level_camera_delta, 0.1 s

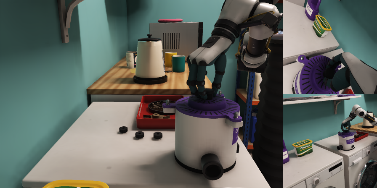R 158 173 584, 0 100 -1, -88 -1 -48, 22, tips 16 28 124, 24 65 125, 7 65 124, -10 43 56, -22 41 51. Base. Camera 354, -1 28 96, 100 3 0

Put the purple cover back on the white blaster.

R500500500500500499499t500499500i500501500m500501500r500500499l500500500 B500500500
